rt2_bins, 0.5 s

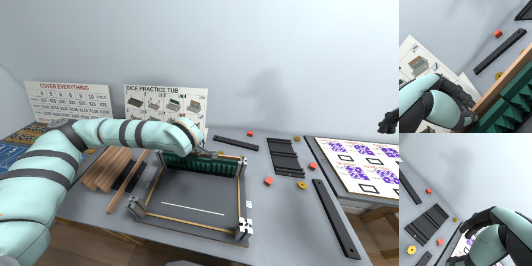R 429 -325 321, 0 0 -100, 100 0 0, 40, tips 12 13 105, 20 66 105, 6 66 105. L 480 94 132, 3 0 -100, -100 2 -3, 2, tips 13 -31 105, 20 -46 105, 5 -45 105. Base. Camera 170 17 516, 72 17 -67, 20 -98 -3

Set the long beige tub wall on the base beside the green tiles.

0 128 128 128 128 128 128 128 128 128 128 128 128 128 128 128 128 128 127 127 128 128 128 255 128 128 128 128 128 128 128 128 128 128 128 128
